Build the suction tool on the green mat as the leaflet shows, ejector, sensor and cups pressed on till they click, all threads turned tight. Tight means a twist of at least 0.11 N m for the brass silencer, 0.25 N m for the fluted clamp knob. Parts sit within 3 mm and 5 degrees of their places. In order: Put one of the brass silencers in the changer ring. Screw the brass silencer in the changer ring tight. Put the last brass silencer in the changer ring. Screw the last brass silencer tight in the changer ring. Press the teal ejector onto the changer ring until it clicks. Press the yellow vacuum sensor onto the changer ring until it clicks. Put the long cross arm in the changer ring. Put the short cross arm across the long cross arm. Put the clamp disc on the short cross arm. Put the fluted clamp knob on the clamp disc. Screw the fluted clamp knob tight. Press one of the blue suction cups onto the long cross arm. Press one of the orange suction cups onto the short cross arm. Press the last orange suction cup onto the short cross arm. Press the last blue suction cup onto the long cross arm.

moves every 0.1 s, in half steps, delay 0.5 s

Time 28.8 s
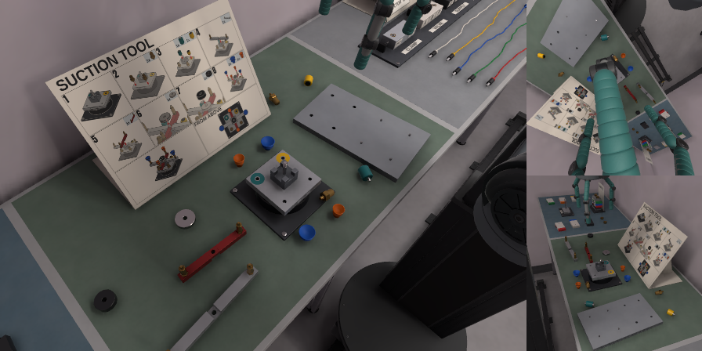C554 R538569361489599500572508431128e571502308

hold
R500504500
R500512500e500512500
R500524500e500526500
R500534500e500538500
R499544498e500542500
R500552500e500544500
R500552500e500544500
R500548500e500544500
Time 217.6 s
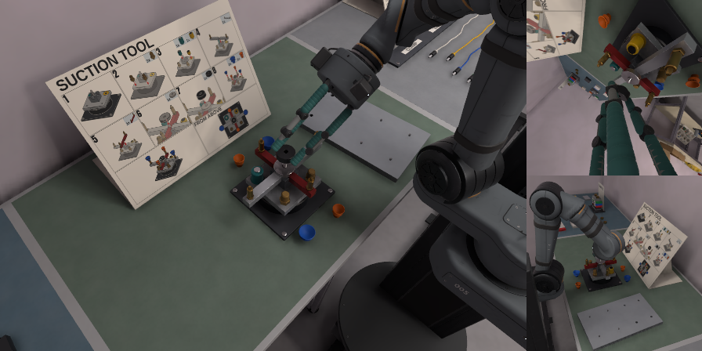C554 R514627357434559454549580534044e582547349

hold
hold
hold
hold
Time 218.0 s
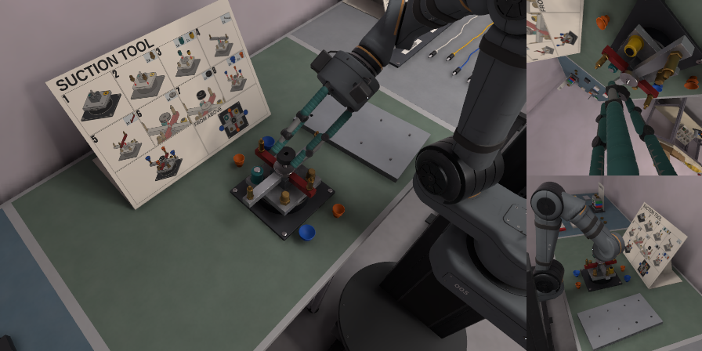C554 R514627357434560454549580534044e582547349

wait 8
R500504500
R500506500
R501508502
R501510502502500499500
R500512500
R500510500
R500508500
R500506500
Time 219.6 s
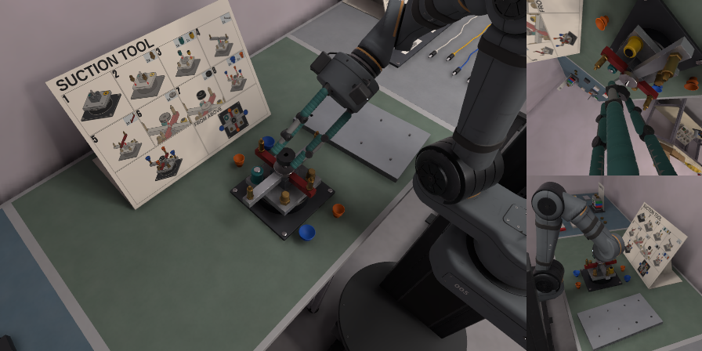C554 R514629357434560454549580534044e581548350

hold
hold
hold
hold
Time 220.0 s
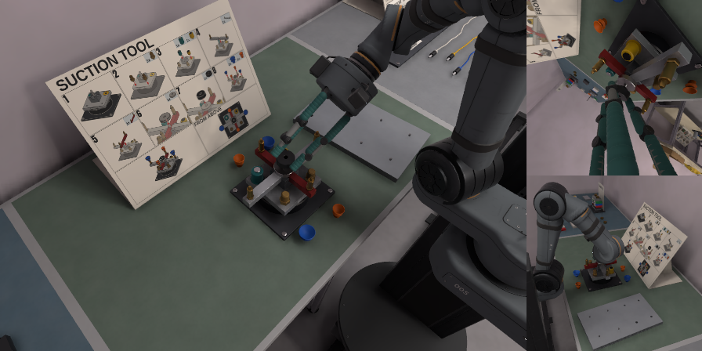C554 R514631357434560454549580535044e581548351

hold
hold
R500502500
R500504500
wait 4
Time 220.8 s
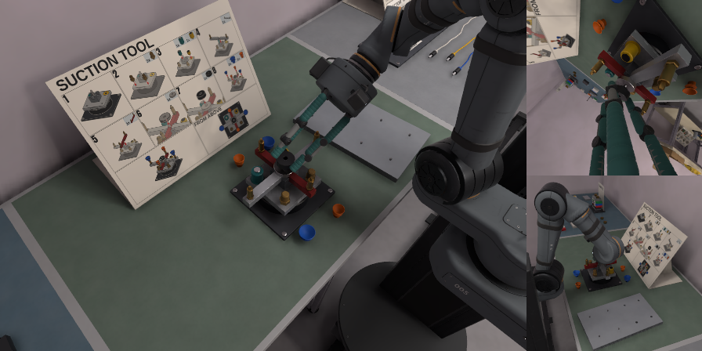C554 R514631357434560454549580535044e580548351

hold
R500500500500500500510
hold
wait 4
R500498500504496501500
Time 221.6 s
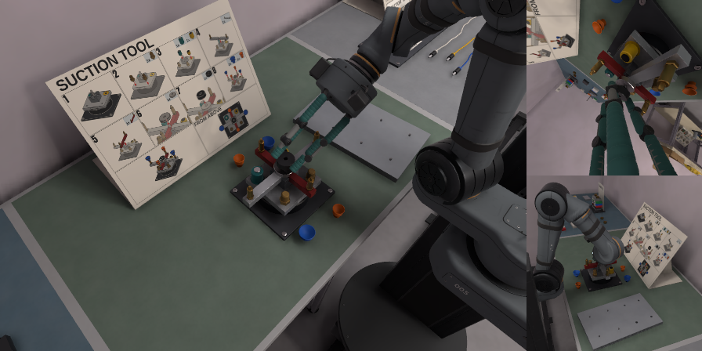C554 R514631357434560454549580535046e580548351

R500496500513490502500
R500498500530476502503
R499500498547462503500
R498502499559450504500
R500504500563442503500
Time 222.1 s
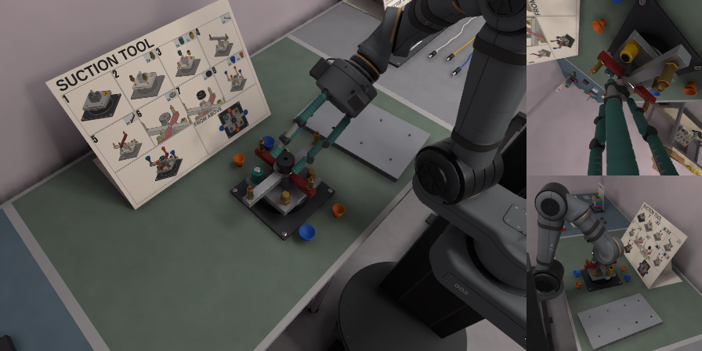C554 R514631357435560454548580536054e580548351

R501504502563436501500
R499506504560432498500
R498504507557430496500
R499504502552428493500
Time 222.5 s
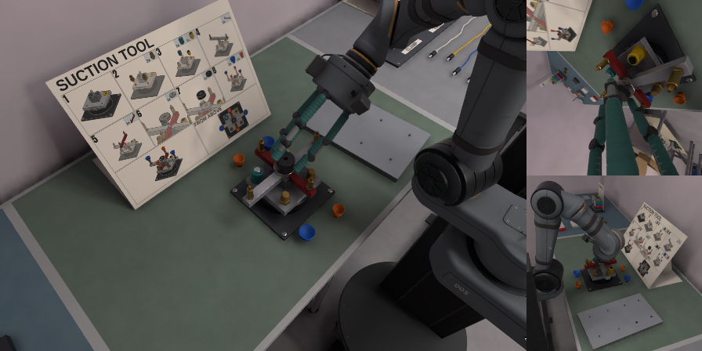C554 R514631357442570458536568564057e581547344

R499504498547424491500
R499504498542422486500
R500504500537422483500
R501504502534422480500
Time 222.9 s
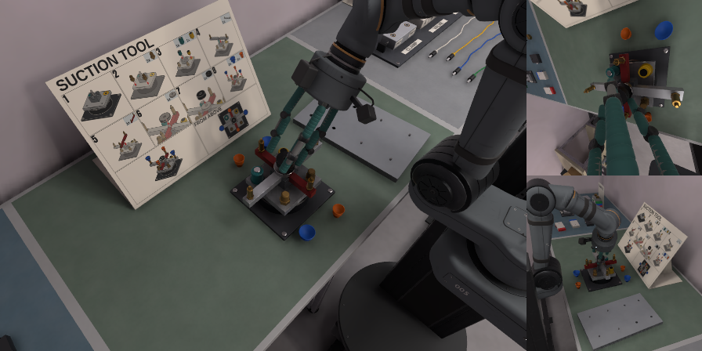C554 R514632357461587471495530595057e580547338

R500506500528430480500
R500508500520442482489
R500510500511464488500
R501508502505484495500
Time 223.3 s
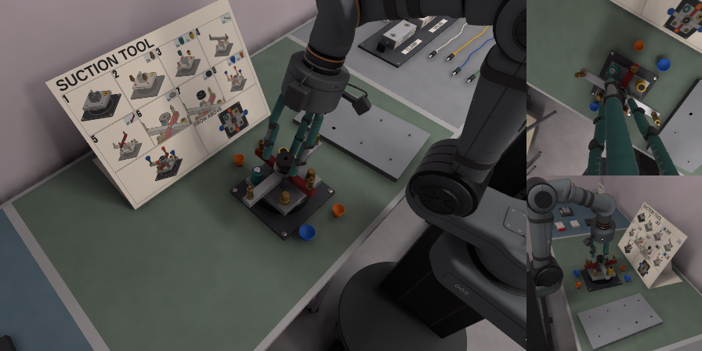C554 R514633357481597486443501582057e574547336

hold
hold
R500500500501500502500
hold
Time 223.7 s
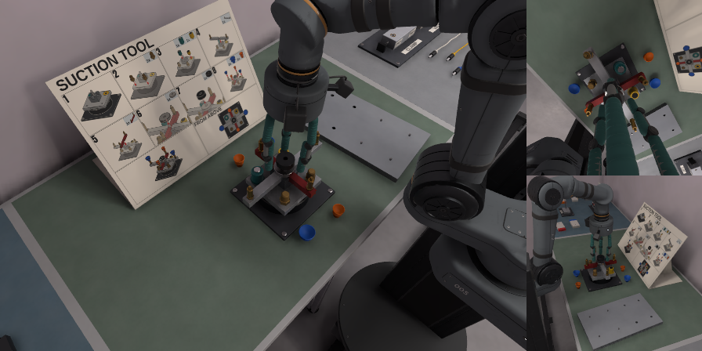C554 R514634357499600499411499546052e567548336

R500500500500500500500
R500500500
R500500500500500500484
hold
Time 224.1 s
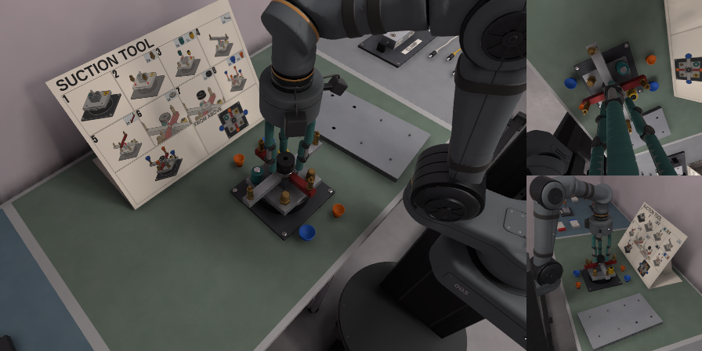C554 R514635358500600501410500543046e567548336

hold
hold
hold
hold
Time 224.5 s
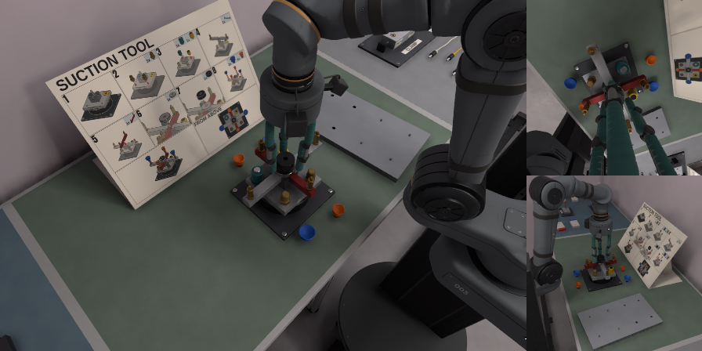C554 R514635358500600501410499543046e567548336

R500500500500508500500
R500500500500548500500
R500500500500590500500
R500500500500612500500
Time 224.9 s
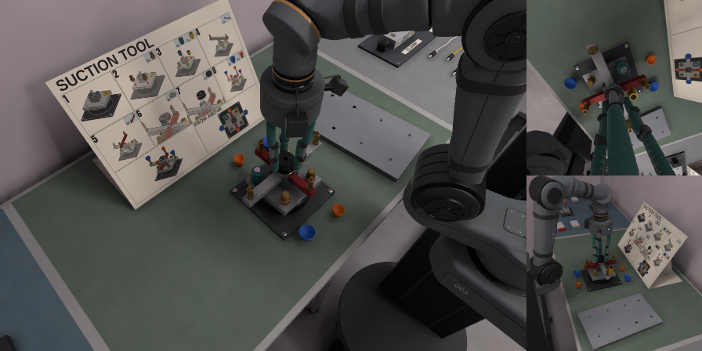C554 R514635357499600501409499543035e567548336

R500500500500616500500
R500500500500614500500
R500500500500614500500
R500500500500614500500
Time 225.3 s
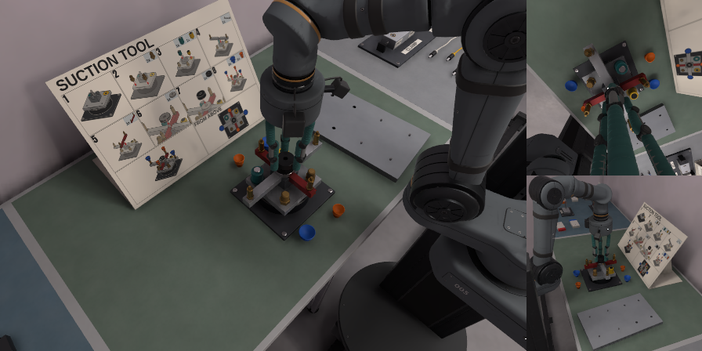C554 R514635357499600501422499563035e567548334

R498500501500614500500
R498500501501616502500
R498500501501616502500
R498500501500614500500
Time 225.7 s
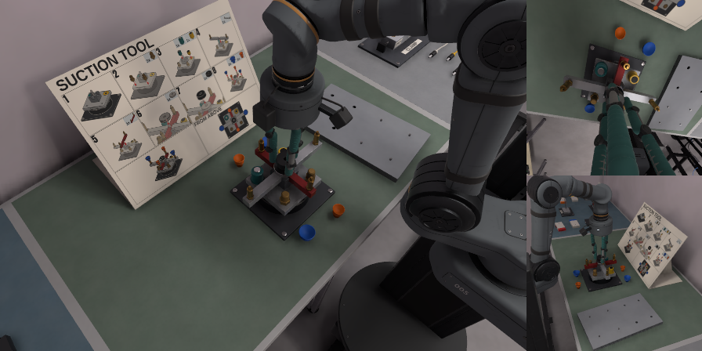C554 R515635357500600501497499600035e565548330

R498500501500614500500
R498500501501614502500
R498500501501616502500
R498500501500616500500
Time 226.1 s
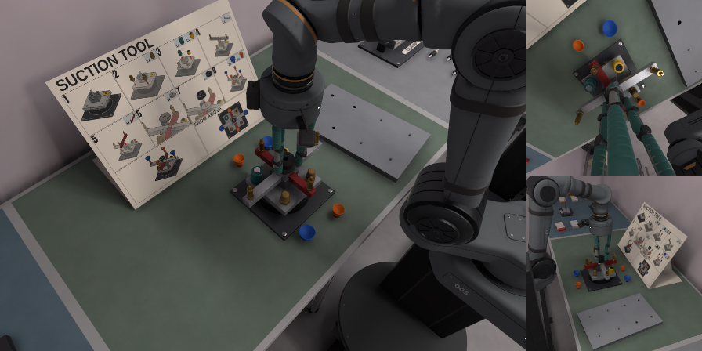C554 R515635357500600501574500567035e563548327

R498500501500614500500
R499500502500614500500
R499500502500614500500
R499500502500616500500
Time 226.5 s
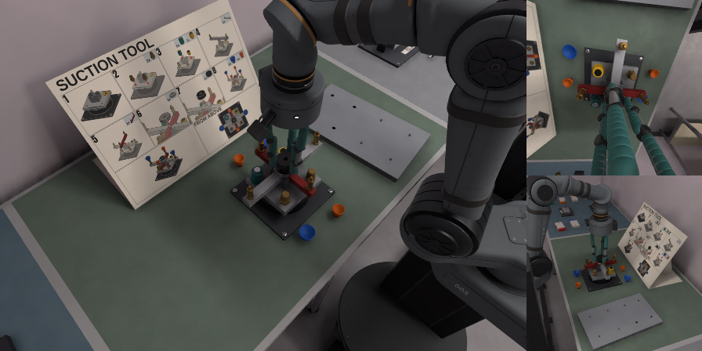C554 R515635357500600500597500477035e561548324

R499500502500616500500
R499500502500614500500
R499500502500606500500
R499500502500568500500
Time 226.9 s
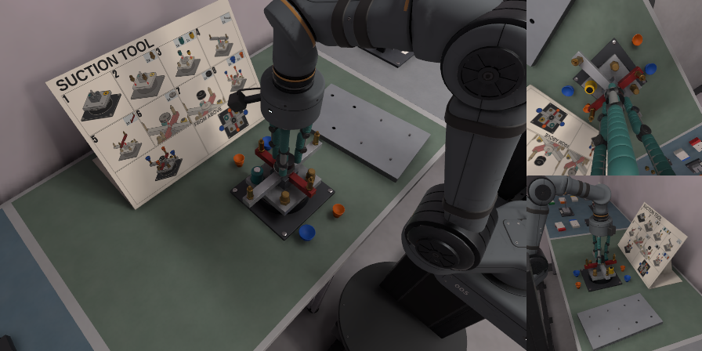C554 R515635357500600500556500417035e559549321

hold
hold
R501500502500500500500
hold
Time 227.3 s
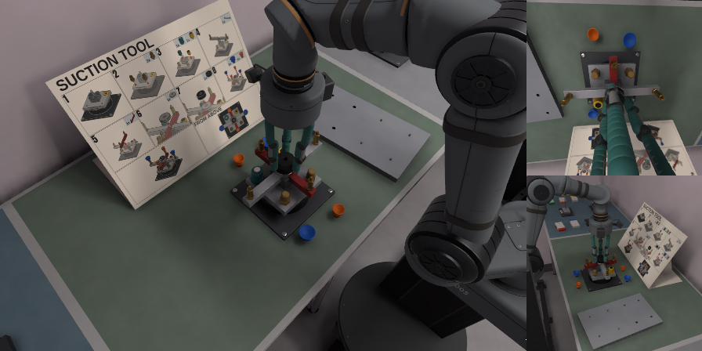C554 R514635357499600500465500406035e558550319

R501500502500498500510
R501500502500498500509
hold
hold
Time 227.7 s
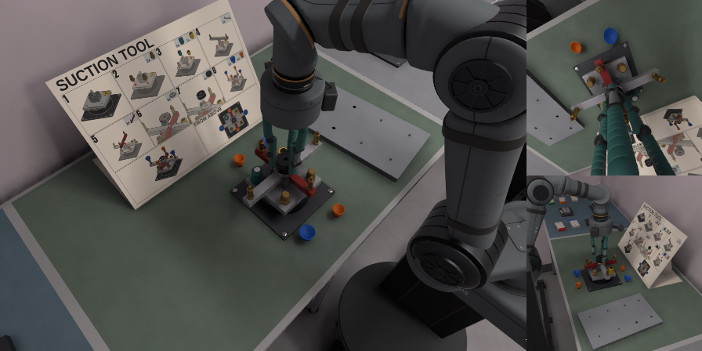C554 R514635357499600500455500411035e558550319

R499500498500492500500
R499500498500454500500
R500500500500412500500
R500500500500392500500e508494512
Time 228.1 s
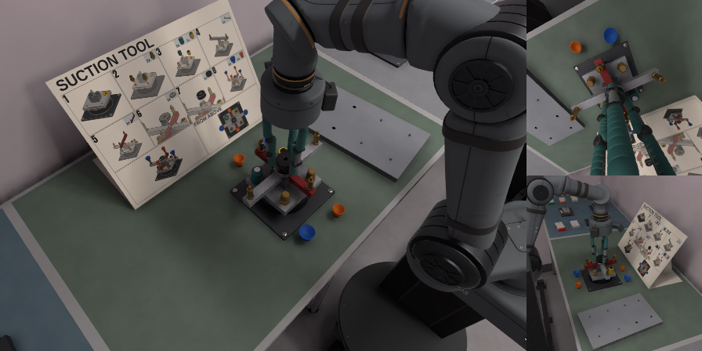C554 R515635358499600501455500411044e558550319

R500500500500388500500
R501500502500388500500
R500498500500388500500
R500500500500388500500
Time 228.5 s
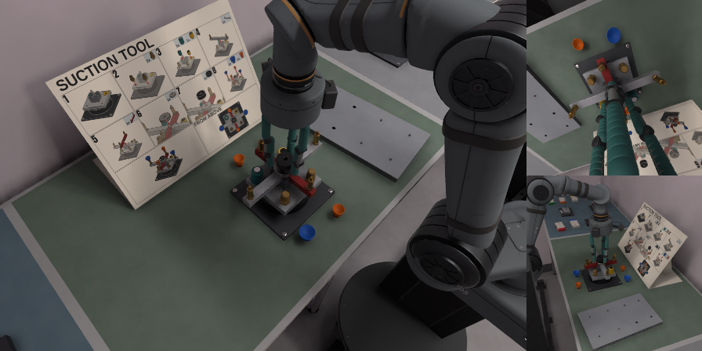C554 R514635357499600500477500403044e558550320

R500500500500388500500
R500500500500388500500
R500500500500388500500
R500500500498388501500
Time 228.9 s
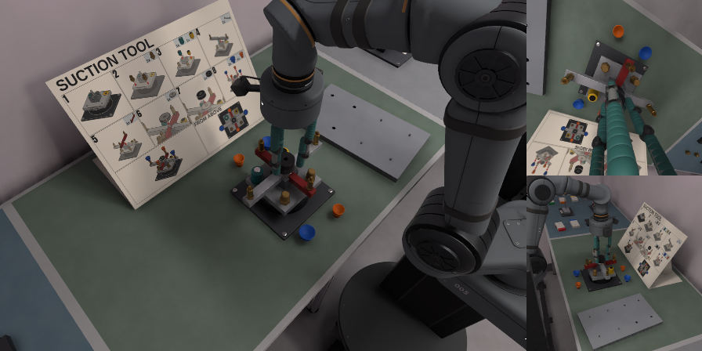C554 R514635357500600501565501424044e560549322

R500500500498388501500
R500500500500388500500e512498521
R500500500500388500500
R501500502500388500500
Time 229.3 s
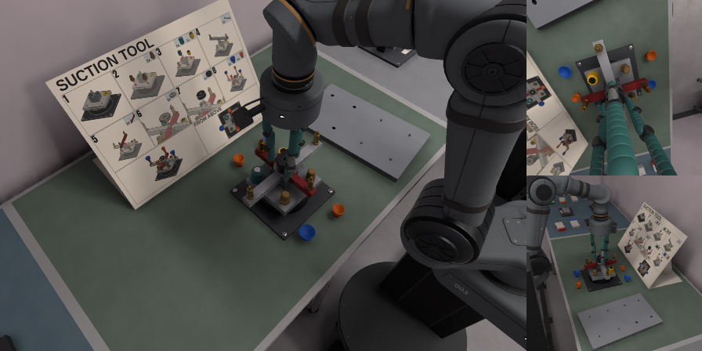C554 R514635357500600501599500488044e561548324

R500500500500390500500
R499500498500390500500
R500500500499388498500
R500500500499388498500
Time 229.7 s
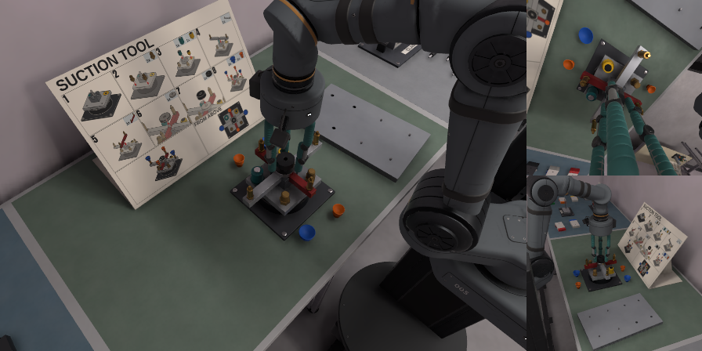C554 R514635357499600501575500566044e564548328

R500500500498388501500
R500500500498388501500
R501500502500388500500
R500500500500388500500
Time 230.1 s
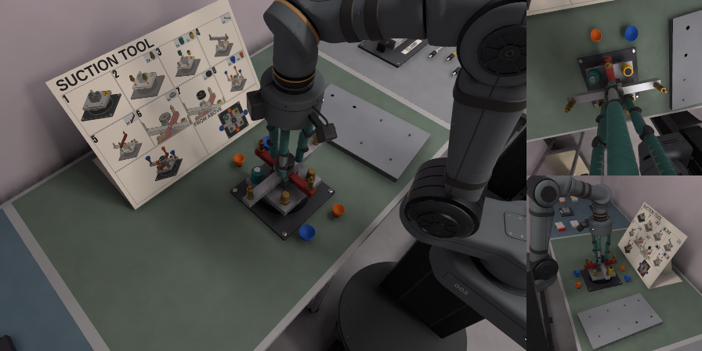C554 R514635357499600501502499600044e565548331

R500500500500388500500
R500500500500390500500
R500500500500396500500
R500500500500434500500
